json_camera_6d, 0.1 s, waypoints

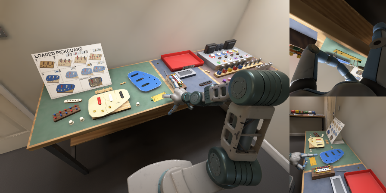R 164 -7 852, -40 -8 91, -92 2 -40, 3, tips 0 -11 127, 122 0 139, 0 11 127, -121 0 141. Base. Head -13 47. Camera 647, 0 -69 -73
{"arm": {"position": [0.164, -0.007, 0.852], "rotation": [-0.009, 0.997, 0.078, -0.916, 0.023, -0.401], "gripper": 0.003, "thumb": [0.000, -0.011, 0.127], "index": [0.122, 0.000, 0.139], "middle": [0.000, 0.011, 0.127], "ring": [-0.121, 0.000, 0.141]}, "base": [0.000, 0.000, 0.000], "head": [-0.230, 0.813]}

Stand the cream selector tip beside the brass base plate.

{"arm": {"position": [0.162, -0.001, 0.856], "rotation": [0.132, 0.974, 0.183, -0.899, 0.195, -0.392], "gripper": 0.001, "thumb": [0.000, -0.010, 0.126], "index": [0.122, 0.000, 0.139], "middle": [0.000, 0.010, 0.126], "ring": [-0.120, 0.000, 0.141]}, "base": [0.000, 0.000, 0.000], "head": [-0.230, 0.813]}
